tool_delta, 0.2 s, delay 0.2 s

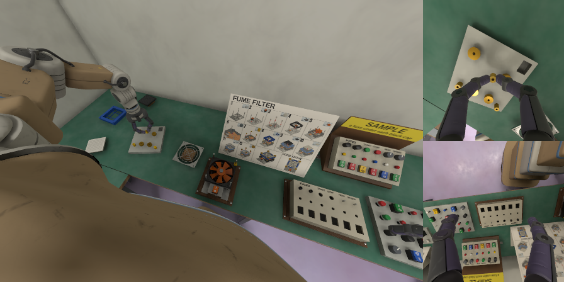R 441 333 -19, 0 100 0, -88 0 47, 126, tips 0 -74 146, 0 74 147. L -350 588 478, 0 100 1, 85 0 52, 8, tips 0 11 146, 0 -13 146. Base. Head 28 55. Camera 646, 0 82 57, 100 0 0

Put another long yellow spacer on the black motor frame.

R500500500500500500500i500500500 L427551464500500500492t500489495i500515494 B500500500
